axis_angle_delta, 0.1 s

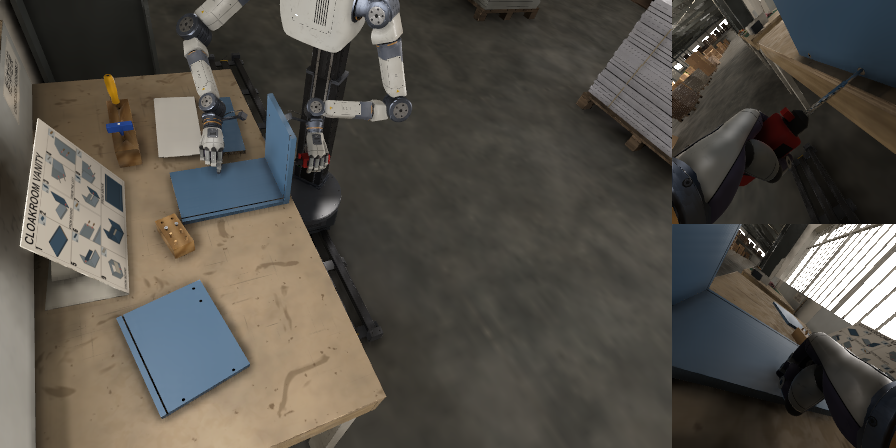R 631 -51 874, 39 26 -88, 73 50 47, 0, tips 21 44 80, 17 51 125, 6 44 74, -10 40 66, -22 39 60. L 386 179 813, 15 2 -99, -74 -66 -13, 2, tips 13 -36 122, 21 -59 123, 4 -47 121, -13 -54 122, -29 -61 109. Base. Camera 1463 598 1888, -63 -15 -76, -42 89 16

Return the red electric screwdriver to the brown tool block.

right position: -0.3 0.1 -2.4; rotation: -0.51 0.86 0.04 2.0; thumb: 0.0 0.1 0.1; index: 0.1 -0.5 -0.2; middle: 0.0 0.0 0.0; ring: 0.0 0.0 0.0; little: 0.0 0.0 0.0
left position: 0.3 -0.1 -0.3; rotation: 0.24 0.84 -0.49 0.5; gripper: 0.0; thumb: 0.1 -2.5 -1.0; index: 0.0 1.2 -0.4; middle: 0.0 0.0 0.0; ring: 0.0 0.0 0.0; little: 0.0 0.1 0.0
base: 0.0 0.0 0.0
